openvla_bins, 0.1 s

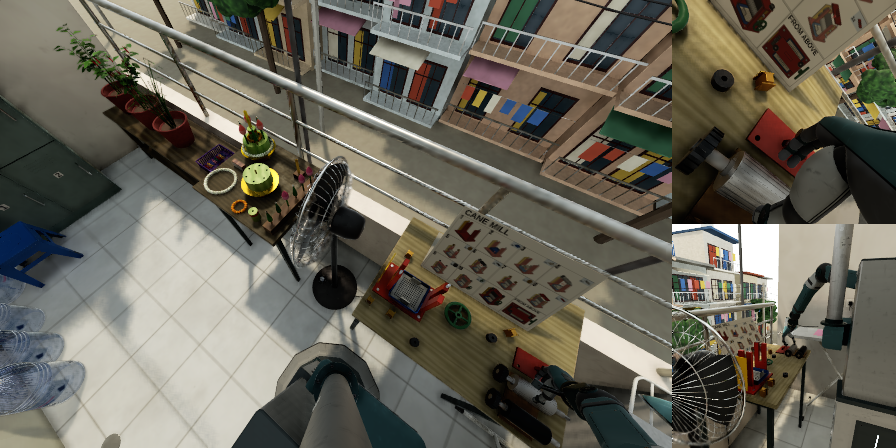R 606 490 680, -6 77 63, 68 -43 59, 59, tips 15 10 124, 21 84 125, 4 85 125. Base. Head 125 61. Camera 895, 0 -49 -87

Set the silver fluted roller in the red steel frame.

127 133 133 128 128 128 142 128 132 128 128 125 128 128 127 128 128 128 128 128 128
